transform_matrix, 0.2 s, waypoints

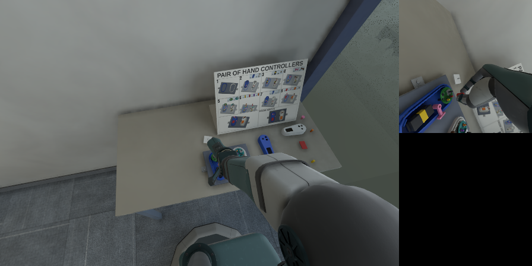R 98 514 81, 28 17 -95, -29 95 8, 0, tips 16 36 124, 16 56 125, 6 44 68. Base. Head 77 60. Camera -45 238 764, 11 48 -87, 98 -22 0
matrix: -0.917 -0.287 0.278 0.098 -0.248 0.954 0.165 0.514 -0.313 0.082 -0.946 0.081; gripper: 0.000; thumb: 0.016 0.036 0.124; index: 0.016 0.056 0.125; middle: 0.006 0.044 0.068
base: 0.000 0.000 0.000
head: 1.349 1.051

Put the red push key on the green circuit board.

matrix: -0.912 -0.296 0.284 0.098 -0.260 0.953 0.158 0.515 -0.317 0.070 -0.946 0.069; thumb: 0.015 0.041 0.123; index: 0.017 0.052 0.124; middle: 0.006 0.043 0.068
